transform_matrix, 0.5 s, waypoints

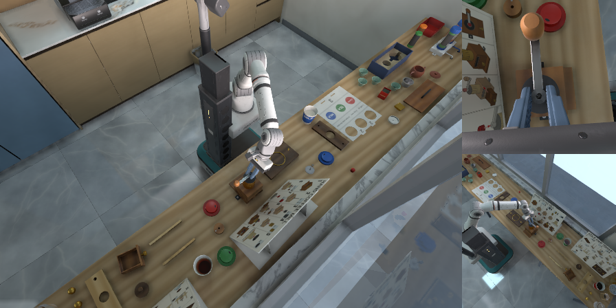R -344 -478 184, -42 1 -91, 3 100 -1, 18. Base. Camera -738 -782 1212, 34 37 -87, 75 -66 1
matrix: -0.906 0.031 -0.422 -0.344 0.031 0.999 0.007 -0.478 0.422 -0.007 -0.906 0.184; gripper: 0.018
base: 0.000 0.000 0.000

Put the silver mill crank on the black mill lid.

matrix: -0.906 0.023 -0.424 -0.343 0.024 1.000 0.004 -0.479 0.423 -0.007 -0.906 0.174; gripper: 0.033
